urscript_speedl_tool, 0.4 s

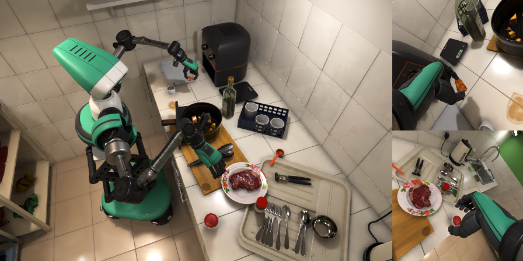R 36 860 514, -1 100 0, 82 0 -58, 54, tips 15 12 124, 21 81 126, 4 81 126, -12 82 122, -27 84 109. L -67 959 1208, -10 99 8, -99 -10 5, 20, tips 15 -23 124, 15 -71 125, 6 -45 63, -10 -43 56, -22 -42 51. Base. Camera 1123, -3 77 63, 100 4 0

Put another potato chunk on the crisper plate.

speedl(in_tool([0.000, 0.000, 0.000, 0.00, 0.00, 0.00]), a=5) # right
rq_move(111) # right
set_thumb([0.000, 0.000, 0.000]) # right
set_index([0.000, 0.000, 0.000]) # right
set_middle([0.000, 0.000, 0.000]) # right
set_ring([0.000, 0.000, 0.000]) # right
set_little([0.000, 0.000, 0.000]) # right
speedl(in_tool([0.227, -0.045, -0.032, -0.09, -0.06, -0.24]), a=5) # left
rq_move(242) # left
set_thumb([0.000, 0.000, 0.000]) # left
set_index([0.000, 0.000, 0.000]) # left
set_middle([0.000, 0.000, 0.000]) # left
set_ring([0.000, 0.000, 0.000]) # left
set_little([0.000, 0.000, 0.000]) # left
set_base([0.000, 0.000, 0.000])
